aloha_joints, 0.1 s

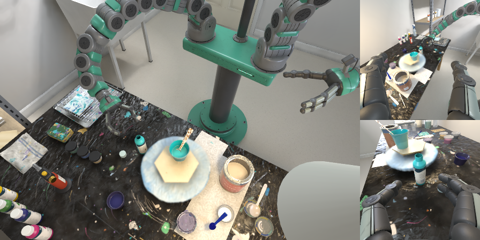R joints 23 22 -6 14 71 26 -33, 785 -108 866, 17 88 -44, 98 -19 0, 75, tips 0 -47 146, 12 45 146, -12 45 146. L joints 41 5 28 26 18 26 -26, 484 387 1137, 59 -76 -29, -81 -58 -13, 126, tips 0 75 145, 12 -74 147, -12 -74 147. Camera 1022 360 1592, -45 -34 -83, -59 81 -1
[0.714, 0.082, 0.482, 0.446, 0.316, 0.449, -0.450, 1.00, 0.000, 0.075, 0.145, 0.012, -0.074, 0.147, -0.012, -0.074, 0.147, 0.396, 0.386, -0.101, 0.251, 1.245, 0.460, -0.574, 0.60, 0.000, -0.047, 0.146, 0.012, 0.045, 0.146, -0.012, 0.045, 0.146]

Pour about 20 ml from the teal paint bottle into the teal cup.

[0.714, 0.082, 0.482, 0.446, 0.316, 0.449, -0.450, 1.00, 0.000, 0.075, 0.145, 0.012, -0.074, 0.147, -0.012, -0.074, 0.147, 0.384, 0.390, -0.096, 0.256, 1.268, 0.455, -0.601, 0.60, 0.000, -0.047, 0.146, 0.012, 0.046, 0.146, -0.012, 0.046, 0.146]
